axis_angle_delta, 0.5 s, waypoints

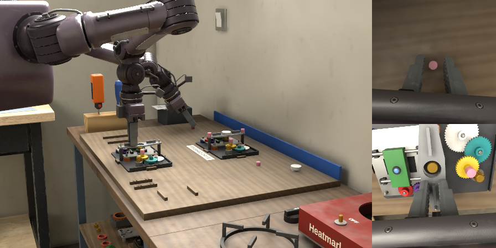R 367 -133 82, 0 0 -100, -34 -94 0, 13. L 770 29 45, 47 -33 -82, -58 -82 0, 25. Base. Camera -500 -1308 487, 66 71 -24, 73 -68 -1

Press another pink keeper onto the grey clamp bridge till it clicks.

right position: 0.0 0.0 0.0; rotation: -0.21 -0.13 -0.97 0.5
left position: 0.1 0.0 -0.9; rotation: -0.71 0.69 0.16 0.4; gripper: 0.0
base: 0.0 0.0 0.0
